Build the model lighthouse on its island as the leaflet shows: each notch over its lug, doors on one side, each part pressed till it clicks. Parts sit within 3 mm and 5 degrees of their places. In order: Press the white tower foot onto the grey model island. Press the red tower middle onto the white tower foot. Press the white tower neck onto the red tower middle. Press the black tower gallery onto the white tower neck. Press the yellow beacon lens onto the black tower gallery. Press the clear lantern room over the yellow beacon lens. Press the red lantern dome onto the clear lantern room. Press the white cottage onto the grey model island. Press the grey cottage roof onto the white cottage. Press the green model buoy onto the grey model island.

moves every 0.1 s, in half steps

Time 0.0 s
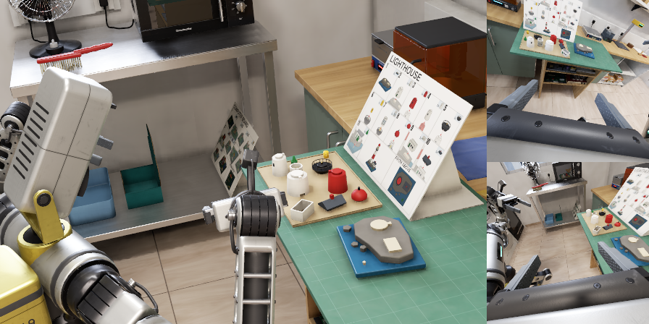C527 R483661529484542589598495520110e479702450 L404676626588547490497485401110e318711647

hold
B501500496
B504500487
B508500474
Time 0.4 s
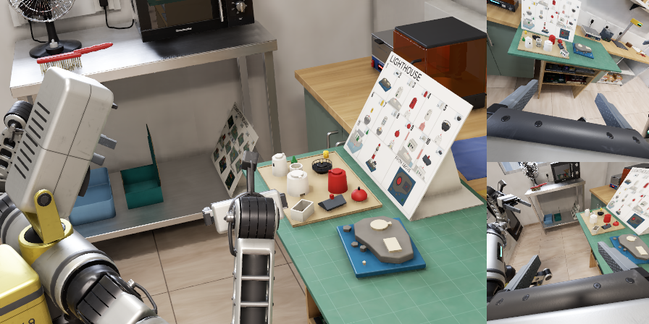C527 R484661527486542590598495517110e478702449 L407676626588546488494485401110e321711649

L502500500 B512500460
R500500498 B515499448
L502500500 B518499439
B520499432
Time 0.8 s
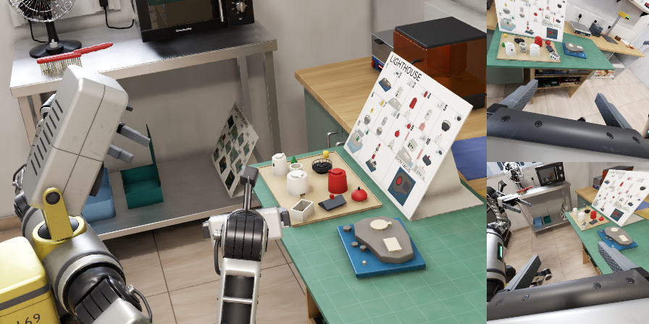C527 R487661514501542591600495501110e469703439 L427676624585547474478485404110e343711659

B521499427
B522498424
L500500498 B522498424
B521498427
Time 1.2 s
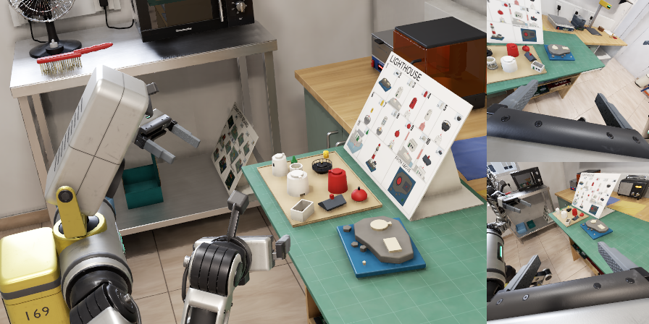C527 R488661498519542589598495481110e454703426 L451676618578547457460485410110e380711670

B520499432
B518499439
B515499448
B512499459
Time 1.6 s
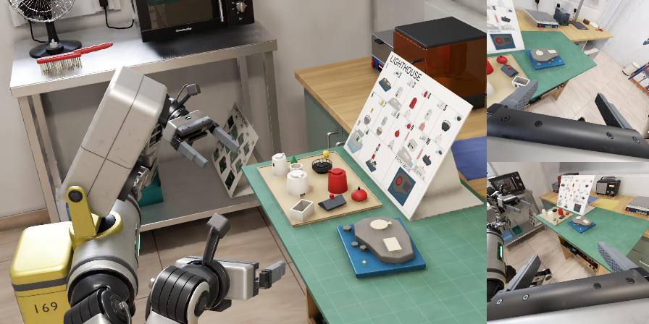C527 R485661481537542583592495462110e439703419 L473676606567547443442485420110e411711672

R500500500 B508500471
B504500484
R500500502 L498500502
L498500502
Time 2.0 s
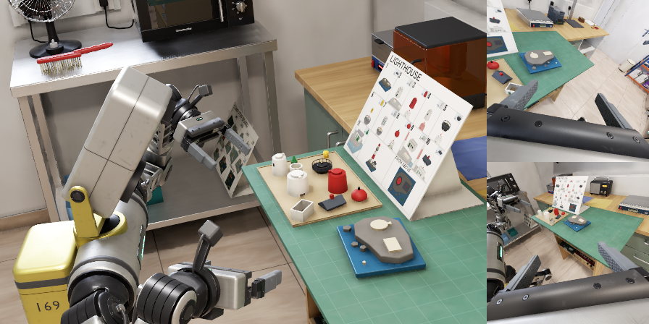C527 R484661478540542582591495458110e434703417 L477676603565547440439485422110e421711671

hold
hold
hold
L514512521504502502460
L531526544508504505460
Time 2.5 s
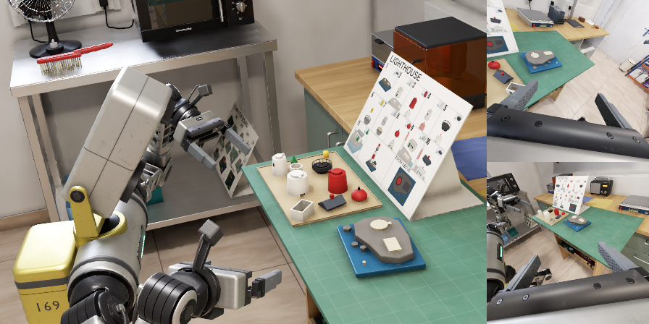C527 R484661478540542582591495458110e434702417 L478677605565548440439486422110e421712671

L543536563512506507460
L549540570514506507487
L553542574514506505500
L552542576516506505500
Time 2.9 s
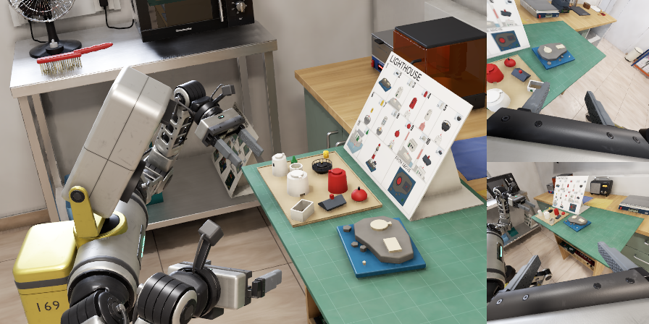C527 R484661478540542582591495458110e434702417 L489686620559555442435489424067e421715669

L552542576515506507500
L552542576515506507500
L552542576516506505500
L553540574516506505500
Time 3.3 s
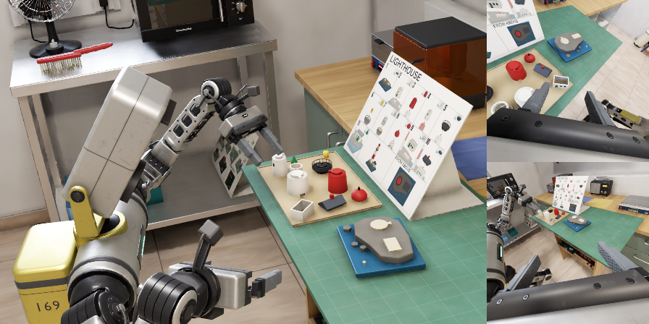C527 R484661478540542582591495458110e434703417 L500695636553564445432494427067e420711671

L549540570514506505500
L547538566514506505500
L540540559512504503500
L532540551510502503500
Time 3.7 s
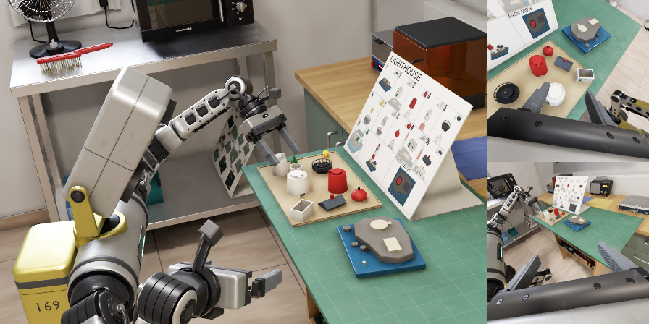C527 R484661478540542582591495458110e434702417 L510704650548571449428498430067e420700673

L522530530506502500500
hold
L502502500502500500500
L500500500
